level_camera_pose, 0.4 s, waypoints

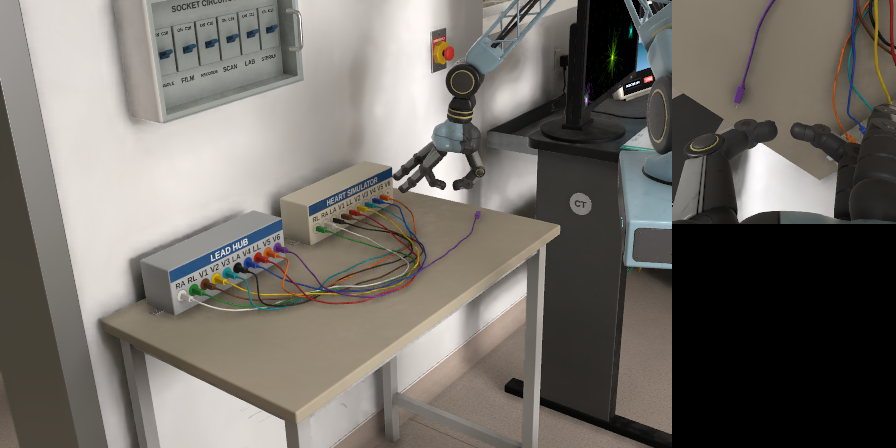R 235 724 1935, -14 99 5, -99 -14 -7, 15, tips 0 -20 158, 30 118 163, 0 18 160, -30 125 157. Base. Camera 799, -2 38 92, 100 6 0
R559681734486599505401486493015t500500500i500500500m500500500r500500500 B500500500

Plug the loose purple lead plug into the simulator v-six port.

R576682730496600509405494530015i500507493
